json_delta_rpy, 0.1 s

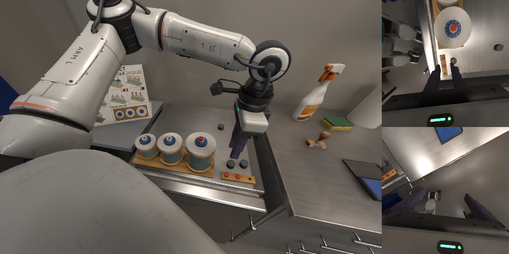R 400 -300 245, 0 0 -100, -11 -99 0, 128. L 416 112 153, -1 1 -100, 85 52 0, 31. Base. Head 40 42. Camera 134 54 478, 57 48 -67, 64 -76 0

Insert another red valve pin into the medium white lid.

{"left": {"position": {"x": 2.7, "y": -11.4, "z": -18.1}}}
